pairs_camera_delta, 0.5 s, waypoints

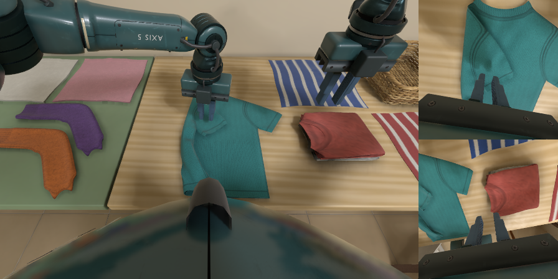R 248 -86 404, 0 62 78, 100 0 0, 23. L -8 -68 535, -2 62 79, 98 15 -10, 16. Base. Head 0 52. Camera 424, 0 -62 -79

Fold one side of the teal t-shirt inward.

R: position x=+0 y=+0 z=+0 | L: position x=+19 y=+7 z=-9 rotation rx=-0.4 ry=+12.3 rz=+15.7 grip=+9 | base forward=+0 left=+0 turn_left=+0.0 | head pan=+0.1 tilt=+0.0
